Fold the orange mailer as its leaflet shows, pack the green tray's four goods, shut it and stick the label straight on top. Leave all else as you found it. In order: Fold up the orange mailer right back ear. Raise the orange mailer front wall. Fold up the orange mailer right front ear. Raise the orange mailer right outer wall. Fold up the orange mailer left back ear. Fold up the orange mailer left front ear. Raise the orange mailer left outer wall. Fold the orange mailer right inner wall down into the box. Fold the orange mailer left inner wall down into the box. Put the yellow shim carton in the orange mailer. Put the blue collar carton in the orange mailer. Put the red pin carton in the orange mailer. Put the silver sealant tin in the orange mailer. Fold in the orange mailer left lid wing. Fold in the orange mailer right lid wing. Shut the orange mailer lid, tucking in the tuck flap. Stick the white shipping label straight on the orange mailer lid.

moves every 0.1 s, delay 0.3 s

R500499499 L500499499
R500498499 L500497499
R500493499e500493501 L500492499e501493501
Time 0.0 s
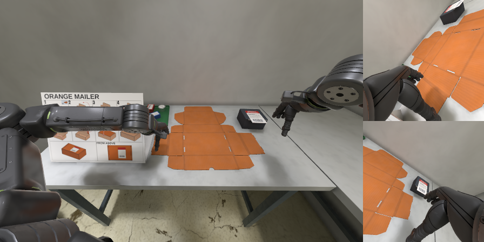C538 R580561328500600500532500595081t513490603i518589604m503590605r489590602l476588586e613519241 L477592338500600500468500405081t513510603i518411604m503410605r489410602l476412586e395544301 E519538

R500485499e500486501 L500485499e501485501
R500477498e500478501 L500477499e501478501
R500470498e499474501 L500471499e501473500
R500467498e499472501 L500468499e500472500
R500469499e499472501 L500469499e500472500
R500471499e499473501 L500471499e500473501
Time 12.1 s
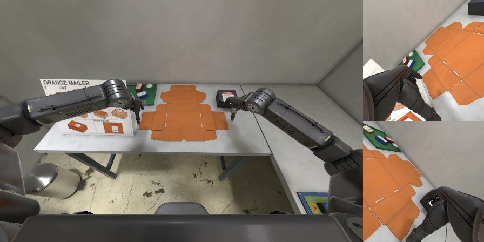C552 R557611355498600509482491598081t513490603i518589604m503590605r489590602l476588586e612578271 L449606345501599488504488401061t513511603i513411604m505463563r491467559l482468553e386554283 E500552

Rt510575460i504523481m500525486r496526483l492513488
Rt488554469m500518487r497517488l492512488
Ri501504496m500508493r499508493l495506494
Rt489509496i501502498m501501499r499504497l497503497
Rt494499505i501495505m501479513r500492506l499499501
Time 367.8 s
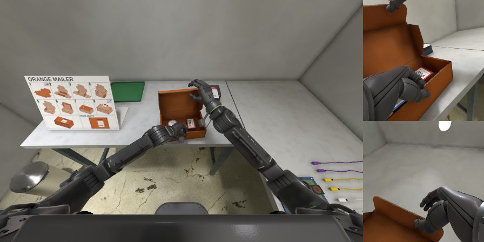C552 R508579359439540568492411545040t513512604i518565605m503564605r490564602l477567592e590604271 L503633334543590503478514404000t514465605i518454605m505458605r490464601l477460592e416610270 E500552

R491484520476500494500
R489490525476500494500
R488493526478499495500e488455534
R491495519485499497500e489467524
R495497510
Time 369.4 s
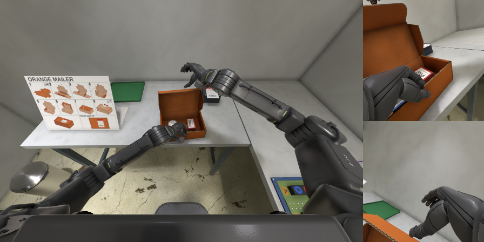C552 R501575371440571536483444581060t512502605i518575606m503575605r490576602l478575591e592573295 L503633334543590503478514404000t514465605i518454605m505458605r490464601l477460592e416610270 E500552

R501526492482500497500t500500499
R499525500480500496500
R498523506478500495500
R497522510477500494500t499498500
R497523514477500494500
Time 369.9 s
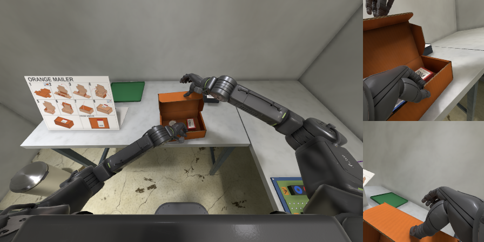C552 R501586366441578519481463591058t513504604i518575606m503575605r490576602l478575591e592573295 L503633334543590503478514404000t514465605i518454605m505458605r490464601l477460592e416610270 E500552

R497522515479500495500
R498516511486500497500e483491512
R499509506493500498500e490495507
Rt497502500
Rt496503500
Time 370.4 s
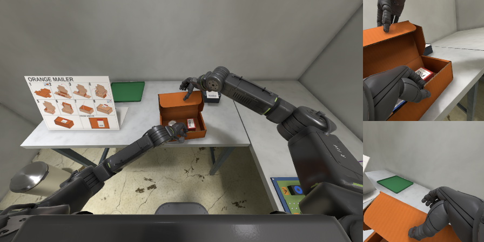C552 R500595371447584493479495598062t515501604i518575606m503575605r490576602l478575591e585568301 L503633334543590503478514404000t514465605i518454605m505458605r490464601l477460592e416610270 E500552

Rt496504500
Rt495504501
Rt497502501i500496500m500494500r500495500l499494500
R500501498t498502500i500490500m500489500r500489500
R500501496t498500500i500489500m500488500r500488500l499494500
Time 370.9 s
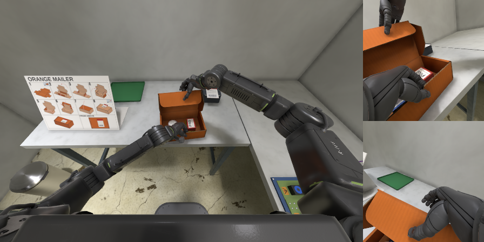C552 R500596372448585491479497598061t515501604i518575606m503575605r490576602l478575591e584567302 L503633334543590503478514404000t514465605i518454605m505458605r490464601l477460592e416610270 E500552

R500500494502500501500i500491500m500495500r500495500l500494500
R501500492503500501500m500496500r500495500
R501500491504500501500t499511500i500497499m500499499r500495500l500495500
R502501490505500500500
R502502489505500501500t498511500i500498500m500499500r500496500l500497500
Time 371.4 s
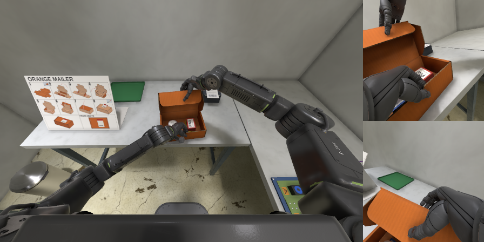C552 R500596370447585491479497598051t514501604i518563606m503564605r490565602l477566591e584567302 L503633334543590503478514404000t514465605i518454605m505458605r490464601l477460592e416610270 E500552

R502502488507500501500t498508500i500497500m500497501r500496500l500496500
R502502487508500501500t498507500i500496500m500496501r500495500l500495500
R502504483511500502500t498506499i500495499m500495499r500495500l500495500
R503506478516500502500t498507499i500494499m500495499r500498499l500495500
R503508474520500503500t498508499i500494499r500498499l500496500
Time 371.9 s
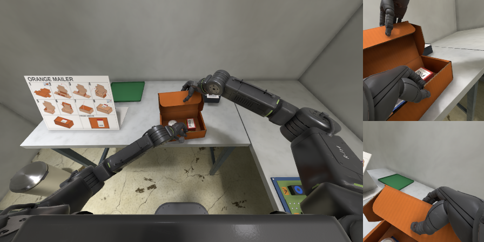C552 R501596367447585497479490597037t515511605i518560605m503561605r490558602l477560591e588569299 L503633334543590503478514404000t514465605i518454605m505458605r490464601l477460592e416610270 E500552

R503510472522500504500t498510499i499494499r500498499
R503509477519500503500t499511499i499494499m500497500r500499500l500500501
R502506484512500502500t499512498i499493499m500496500
Rt500513498i500492499m500495500r500498500l500499500
Rt499509499m500495499l500497499
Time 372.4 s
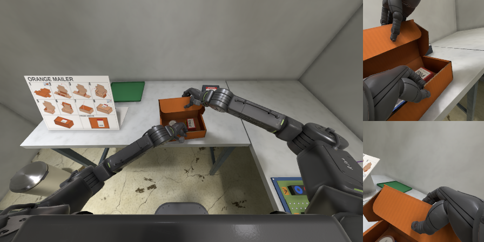C552 R502600358444581519480464591031t515514604i518558605m503557605r490557602l477555592e596579289 L503633334543590503478514404000t514465605i518454605m505458605r490464601l477460592e416610270 E500552

Rt499505499i500494499m500496499
Rt499502500i500496499m500497499l500499500
Rt499501500i500498500m500498500 Lt497475487i498517491m499508495r500502499
Rt499501500m500499500 Lt498491497i500506498m499503499r500501500
Rt499500500 Lt500501500i499500500m500499500r500499500
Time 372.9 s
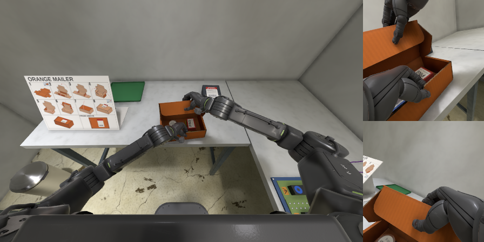C552 R502600356443579523480460590026t515516604i518556605m503555605r490555602l477553592e597582287 L503633334543590503478514404000t514465605i518454605m505458605r490464601l477460592e416610270 E500552

Li499499500m501498500l500498500
Lt499502500i499499500m501498500r500497500l500497500
Ri499499500 Lt499502500i500498500m501497500r500497500l500497500
Rt498500500 Lt499506499i500495499m501493500r500493500l500494500
Lt499510499i500489499m500488500r500485501l500484500
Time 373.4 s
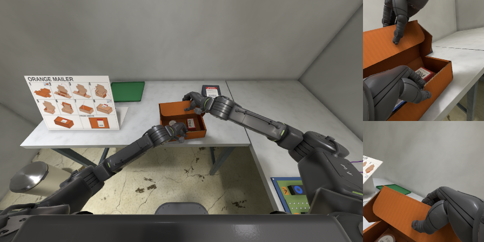C552 R502600356443579523480460590029t515514604i518556606m503555606r490555602l477553592e597582287 L503633334543590503478514404001t514468605i518451606m505456605r490462601l477459592e416610270 E500552

Rm500499500 Lt499512500i500486499m499487500r500482501l500485500
Li500492500
Li500499500m499495500r500492500l500493500
Lm499498500
hold
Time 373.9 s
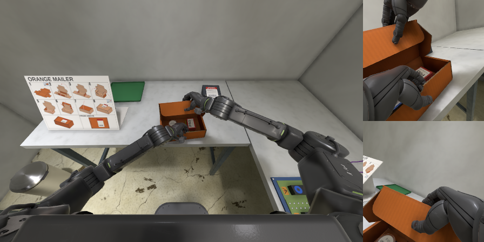C552 R502600356443579523480460590029t515514604i517556606m503556606r490555602l477553592e597582287 L503633334543590503478514404024t513478605i518439605m505443605r490446602l477444592e416610270 E500552

hold
L500497500
L500486500500495500500
L498474499500492500500
L490468492500492500500
R499500498502500501500 L479469483
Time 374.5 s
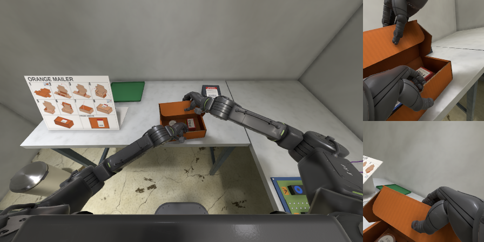C552 R502600356443579523480460590029t515514604i517556606m503556606r490555602l477553592e597582287 L503632334543590504479514403029t513482605i518441605m504440605r490440602l476439592e416610270 E500552

R500505492508500501500 L468477473500502500500
R501510485515500502500 L460484466500507500500
R502514480520500503500e503535468 L455488462500510501500e442472474
R502516478522500503500 L453489463500511501500
R502518479523500504500 L449488471499513502500
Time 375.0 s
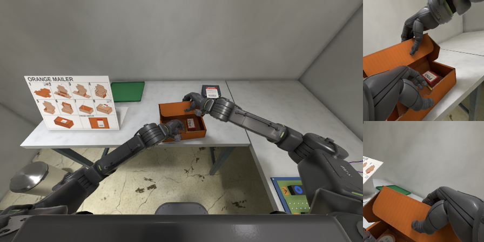C552 R502601355443578526481456588029t515514604i517556606m503556606r490555602l477553592e597583286 L496622328543590506484514402029t513482605i518441605m504440605r490440602l476439592e412609268 E500552

R501520479523500504500 L446486481499515503500
R501521481523500504500 L443484491499516504500
R501522482523500503500 L442482498498516504500
R501522484523500503500 L441481502498515505500
R501524485523500503500 L443481503499514504500
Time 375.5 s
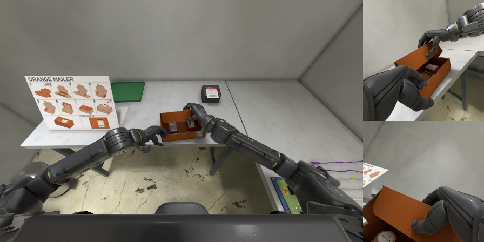C552 R503608348439563548483431571030t515514604i517556606m503556606r490555602l477553592e596599271 L475617316541591498466513407029t513482605i518441605m504440605r490440602l476439592e388594258 E500552

R503527487522500502500 L459485503500510503500
R504529487520501502500e407532440 L478491501
R504523490514502501500
R503514494508502501500
hold
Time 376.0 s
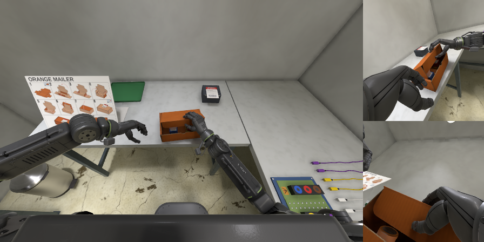C552 R504616343436542564486412545030t514513605i517556606m503556606r490555602l477553592e576621244 L454610317534593490448509415029t513482605i518441605m504440605r490440602l476439592e373568251 E500552

hold
hold
hold
hold
hold
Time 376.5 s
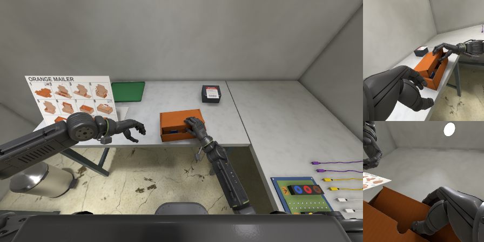C552 R504621342437535569488408536031t515512605i517556606m503556606r490555602l477554592e558625234 L453610317534594489448509415029t513482605i518441605m504440605r490440602l476439592e373567250 E500552

L502500499
L503500499
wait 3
R501499499493501500500t499502500
R500498498486502500500t500501500i500499500m500499500
R499497497482504498500t500499500i500501500m500501500r500501500l500501500
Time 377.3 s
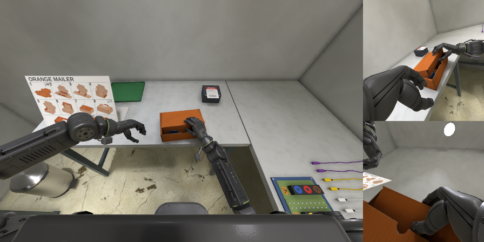C552 R504620342437535569488408536031t515512605i517556606m503556606r490555602l477554592e558625234 L453610317534594489448509415029t513482605i518441605m504440605r490440602l476439592e373567250 E500552

R499496496481505497500t500499500i500502500m500502500r500501500l500502500
R499496494481505495500t500499500i500503500m500502500r500502500l500502500
R500498494480506493500i500503500m500502500r500502500l500502500
R501500494480506491500t500497500i500507500m500507500r500506499l501505500
R500500494480506489500t499494499i500513499m500514498r501511499l501516499
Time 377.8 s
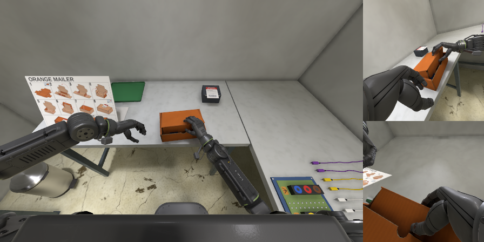C552 R503620341440550563488417555037t514508605i517557606m503558606r489558603l477556592e581619245 L453610317534594489448509415029t513482605i518441605m504440605r490440602l476439592e372567250 E500552

R500499495480506489500i500511499m500514498r501511499l501517499e517473542 L500499499
R499498495480505489500t499498500m500507499r500510499l500511499
R499499495481505488500t499503500i500501500m501500500r500503500l500503500
R499501494482504488500t499505500l500499500
R499506492488503490500t500505500m500497500r500498501
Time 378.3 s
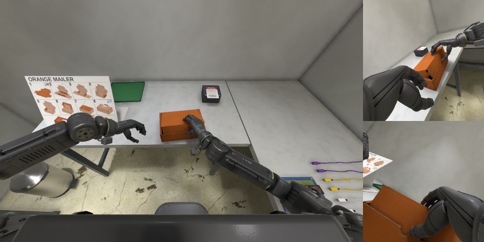C552 R504620339454573550485438577057t513502604i517570605m503573605r490571602l477573592e594606263 L453610317534594489448509415029t513482605i518441605m504440605r490440602l476439592e373567250 E500552

R499512491r499497501
R499517491498501497500m500496500
R500519492
R500520495m500496500r500498500
R500520496m500496500r500498499
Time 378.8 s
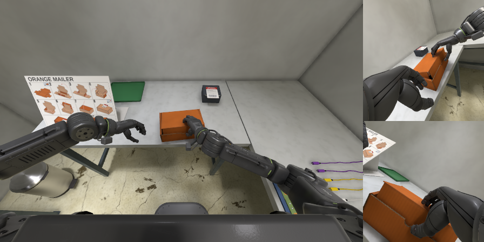C552 R503622336466586537482455588052t513507604i517571605m503573605r490573602l477573592e592604269 L453610317534594489448509415029t513482605i518441605m504440605r490440602l476439592e373567250 E500552

R500514498
R502504498
R507482499501500500500r500501500e509490506
R516463500503499500500
R533456501506498500500m499500500
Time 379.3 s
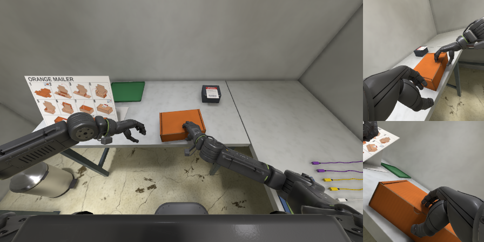C552 R503630334467587537482456588050t513508604i517570605m503571605r489570602l477573592e591607266 L453610317534594489448509415029t513482605i518441605m504440605r490440602l476439592e373567250 E500552

R549460501509497500500m500502500
R559467501512497500500
R563470502513497500500
R564472502513497501500e547450465
R560474502512497501500
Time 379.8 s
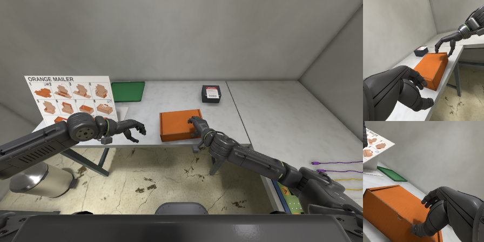C552 R512618334467585541480451585049t513508604i517570605m503569605r489571602l477573592e601599265 L453610317534594489448509415029t513482605i518441605m504440605r490440602l476439592e373567250 E500552

R543481501509497500500
hold
hold
hold
R500500499
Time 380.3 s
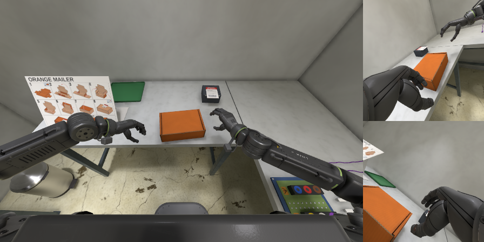C552 R537606336464576554477437574050t513508604i517570605m503570605r489571602l477573592e619580252 L453610317534594489448509415029t513482605i518441605m504440605r490440602l476439592e372567250 E500552

hold
R504502507502503500500t500506500i501495500m500494500r500494500l499494500
R510506524507509499500t500512500i501489500m500489500r500489500l499488500
R516511539511514498500t500506500i500498500m500499500r500494500l500494500
R519513547513517498500t501519497i499491499m500496499r500495500l500495500
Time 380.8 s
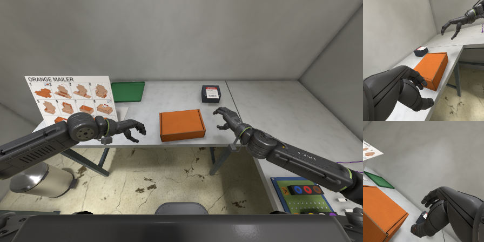C552 R539605337464575555476436573050t513508604i517570605m503570605r489571602l477573592e620579251 L453610317534594489448509415029t513482605i518441605m504440605r490440602l476439592e372567250 E500552

R521514550513519497500t500501500i500496500m500496500r500497500l500497500e469543512
R521514550514519497500t500502500i500495500m500495500e465542514
R521513551514519497500t500500501m500499500
R520514552514519497500t501518495i500490498m500497499
R518518553513518498500t500499500i500499500m500499500
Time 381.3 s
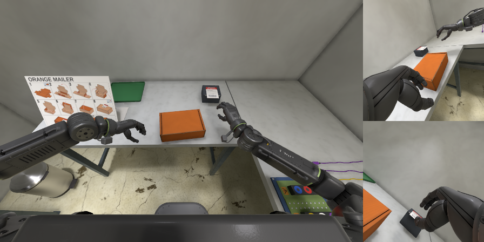C552 R546610354479567572489426566025t513522604i517559605m504561605r489561602l477562592e612591253 L453610317534594489448509415029t513482605i518441605m504440605r490440602l476439592e372567250 E500552

R513525554511515498500i500502500e445532527
R505533552508511499500e446521533
R497539549
R493534538
R494522522
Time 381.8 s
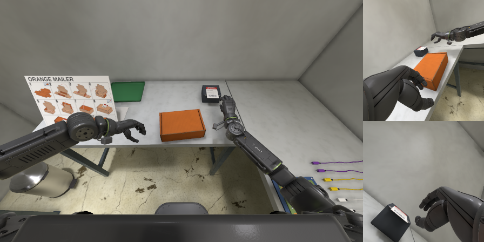C552 R554617377500552585501415552023t513523604i518557605m504559605r489560602l477561592e593607261 L453610317534594489448509415029t513482605i518441605m504440605r490440602l476439592e372567250 E500552

R497509509500500499500
hold
hold
hold
hold
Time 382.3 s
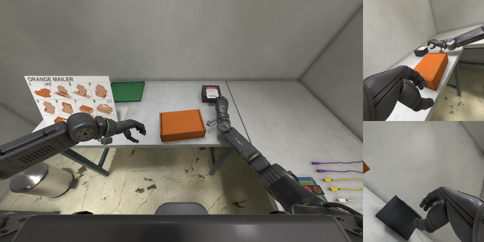C552 R553628390503550587502413550026t513520604i518559605m504559605r489560602l477561592e579610272 L453610316534594489448509415029t513482605i518441605m504440605r490440602l476439592e372567250 E500552

hold
hold
R501500499
hold
hold
R501499500
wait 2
